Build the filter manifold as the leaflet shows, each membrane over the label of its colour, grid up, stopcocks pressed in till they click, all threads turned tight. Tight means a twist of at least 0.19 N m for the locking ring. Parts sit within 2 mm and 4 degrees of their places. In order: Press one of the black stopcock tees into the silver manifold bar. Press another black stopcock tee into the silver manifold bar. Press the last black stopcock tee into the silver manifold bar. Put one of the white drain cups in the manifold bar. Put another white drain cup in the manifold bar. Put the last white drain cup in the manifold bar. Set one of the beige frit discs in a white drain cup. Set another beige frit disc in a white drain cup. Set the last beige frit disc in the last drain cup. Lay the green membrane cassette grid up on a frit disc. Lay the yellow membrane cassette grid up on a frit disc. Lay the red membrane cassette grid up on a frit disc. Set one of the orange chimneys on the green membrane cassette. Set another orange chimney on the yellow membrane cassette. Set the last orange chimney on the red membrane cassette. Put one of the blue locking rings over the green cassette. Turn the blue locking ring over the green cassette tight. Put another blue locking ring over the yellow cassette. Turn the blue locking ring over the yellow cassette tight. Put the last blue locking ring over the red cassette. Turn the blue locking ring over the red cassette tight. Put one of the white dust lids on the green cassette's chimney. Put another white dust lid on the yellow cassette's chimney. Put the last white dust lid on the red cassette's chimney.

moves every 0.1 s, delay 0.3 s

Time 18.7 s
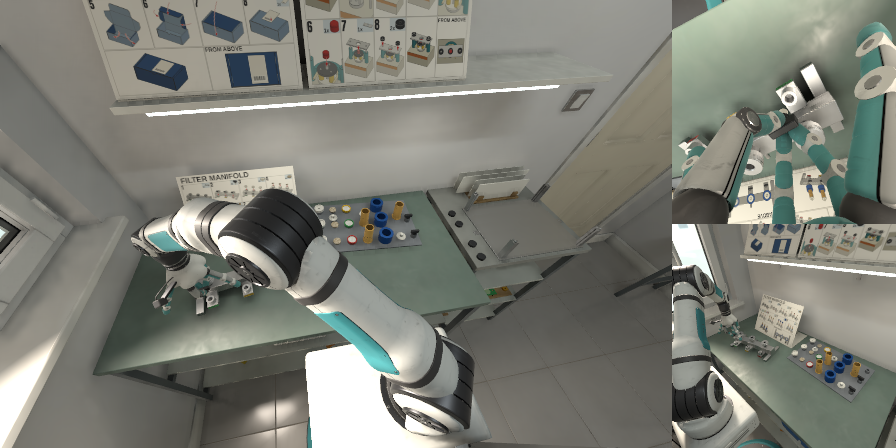C548 R406669337500600500457500590009t500488647i598468641m507510647r493510647l402468641e490558300

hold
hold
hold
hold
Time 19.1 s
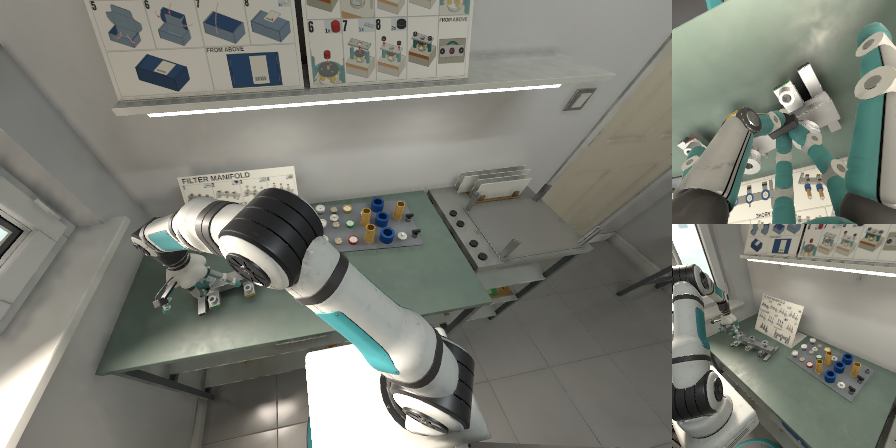C548 R405668337500600500457500590009t500488647i598468641m507510647r493510647l402468641e487558299

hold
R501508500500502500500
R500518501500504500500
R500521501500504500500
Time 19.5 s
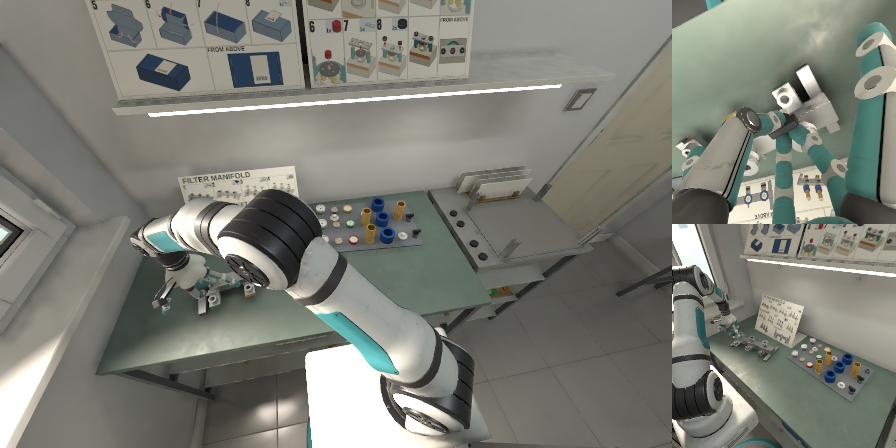C548 R405669337500600500457500590009t500488647i598468641m507510647r493510647l402468641e487558299

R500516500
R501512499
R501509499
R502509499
